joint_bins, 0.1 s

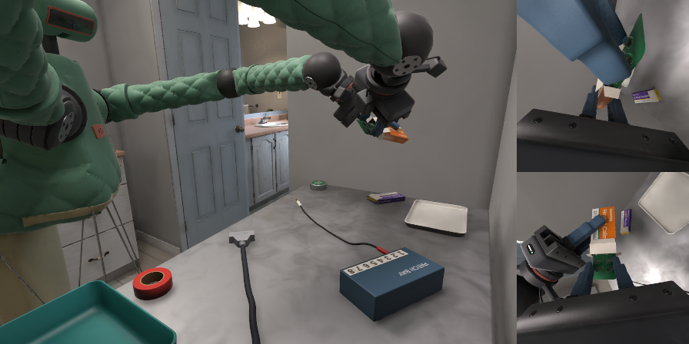R joints -27 119 14 97 -11 48 -19, 783 -493 236, 35 71 -61, 21 -70 -69, 35. L joints 98 -9 -92 71 59 -57 130, 860 -457 214, 62 -42 -66, -35 60 -72, 17. Torso joints 584. Camera 387 -1020 299, 25 93 -25, 96 -27 -4

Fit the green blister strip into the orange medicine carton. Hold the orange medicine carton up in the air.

128 128 128 128 128 128 128 116 128 128 128 128 128 128 128 33 128
